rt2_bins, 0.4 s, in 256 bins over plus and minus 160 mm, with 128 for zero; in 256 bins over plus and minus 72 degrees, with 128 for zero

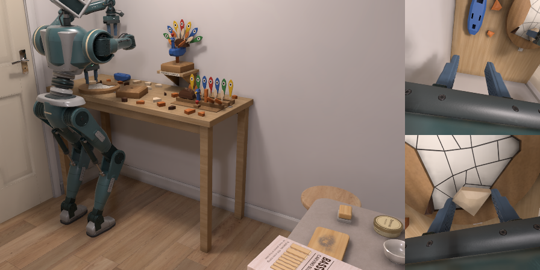R 290 151 50, -1 0 -100, -100 0 1, 62. L 557 201 318, -1 0 -100, -100 2 1, 45. Base. Camera -1432 -1836 643, 78 51 -36, 55 -84 0

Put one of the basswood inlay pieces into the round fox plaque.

0 126 129 121 128 128 128 116 128 128 128 128 128 128 151 128 128 128
